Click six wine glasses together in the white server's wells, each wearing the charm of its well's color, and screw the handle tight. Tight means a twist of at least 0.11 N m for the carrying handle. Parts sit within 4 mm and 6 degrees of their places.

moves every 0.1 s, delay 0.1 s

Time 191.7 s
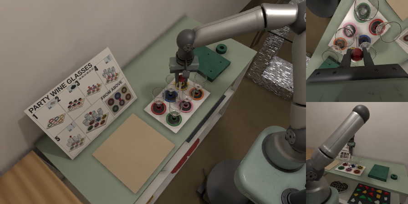C558 R525704400500600500400500493029e610617393

R499500500500522501500
R499500500500541500500
R499500500500549500500e492487484
R499500500500550500500
R499500500500550500500
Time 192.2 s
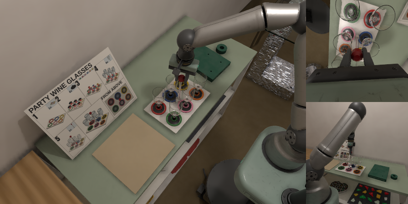C558 R525704400500600500410500544029e608612388

R499500500500551500500
R499500500500551499500e491491484
R499500500500550499500
R499500500500550500500
R499500500500551500500
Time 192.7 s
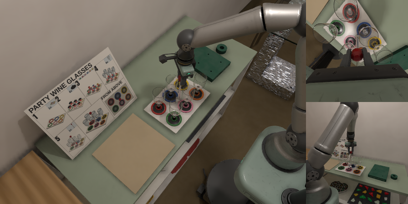C558 R525704400500600500485500599029e604606378

R499500500500551500500e492495488
R499500500500550500500
R499500500500550500500
R499500500500551500500
R499500500500551500500
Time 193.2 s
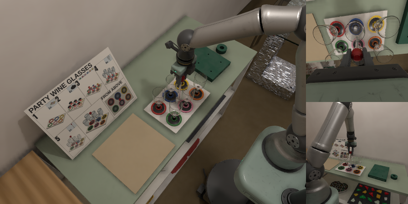C558 R525704400500600500573500568029e599603370

R499500500500550500500
R499500500500550500500e494498493
R499500500500550500500
R499500500500550500500
R499500500500550500500
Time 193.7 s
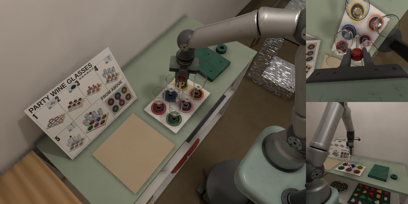C558 R525704400500600500597500477029e596601365

R499500500500550500500
R499500500500550500500
R499500500500550500500
R499500500500548500500e496500495
R499500500500536500500
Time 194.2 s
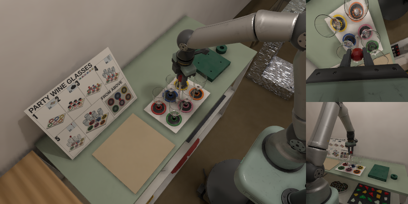C558 R525704400500600500537500407029e592600359

R499500500500521500511
R499500500500510500500
hold
hold
R500500500500496500500
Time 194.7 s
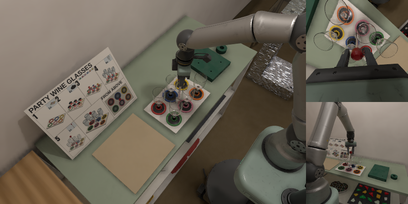C558 R525704400500600500499500400040e591600358

R500500500500478500500
R501500500500458500500
R501500500500450500500
R500500500500449500500
R500500500500449500500
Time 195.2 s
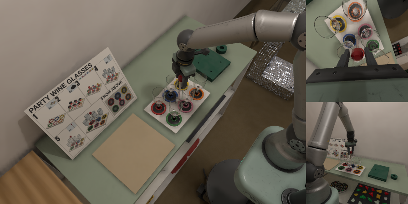C558 R525704400500600500550500414040e593600360

R500500500500449500500e507503512
R500500500500449499500
R500501501500449499500
R500501500500449500500
R500500500500448500500
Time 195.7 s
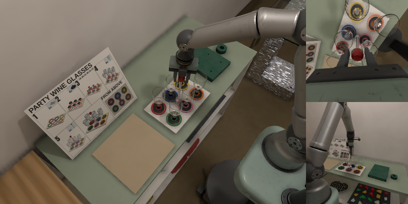C558 R525704400500600500600500495040e596601365

R500500500500448500500e508504514
R500500500499449500500
R501500500499449500500
R499500500500449500500
R500500500500449500500
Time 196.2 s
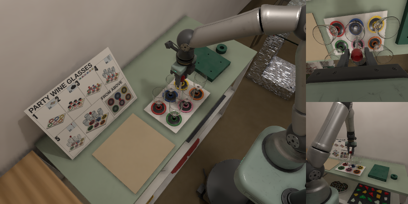C558 R525704400500600500558500582040e600603372

R500500500500449500500e509507515
R500500500500449500500
R500500500500449500500
R500500500500449500500e509510517
R500501500500449500500
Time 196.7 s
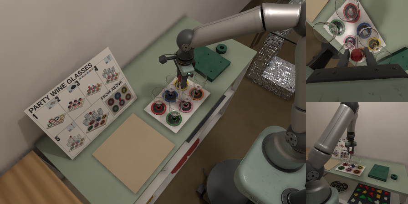C558 R525704400500600500463500593040e604607380

R500501501500449500500
R500500499500449500500e509513518
R500500500500449500500
R500500500500453500500
R500500500500471500500
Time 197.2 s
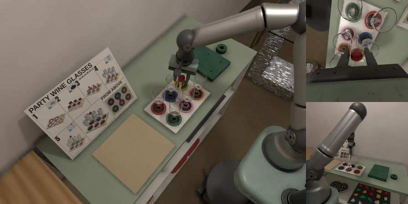C558 R525704400500600500402500519040e609614390

hold
R500500500500499500500
R499500499
R499500500500500500485
R500500500
